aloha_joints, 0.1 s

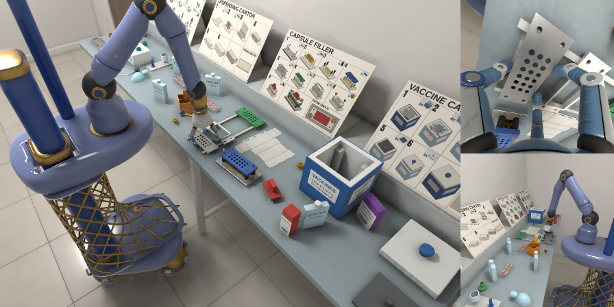R joints 23 35 -7 131 35 11 -64, 377 -166 25, 10 -1 -100, 100 1 10, 69, tips 0 -52 147, 32 19 146, -33 19 146. Torso joints 562. Base. Camera -155 -1031 906, 44 57 -69, 79 -61 0
[0.398, 0.604, -0.127, 2.290, 0.618, 0.198, -1.113, 0.48, 0.000, -0.052, 0.147, 0.032, 0.019, 0.146, -0.033, 0.019, 0.146, 0.562, 0.000, 0.000, 0.000]

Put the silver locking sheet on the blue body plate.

[0.393, 0.605, -0.132, 2.289, 0.617, 0.200, -1.110, 0.58, 0.000, -0.062, 0.146, 0.038, 0.022, 0.146, -0.039, 0.022, 0.146, 0.562, 0.000, 0.000, 0.000]
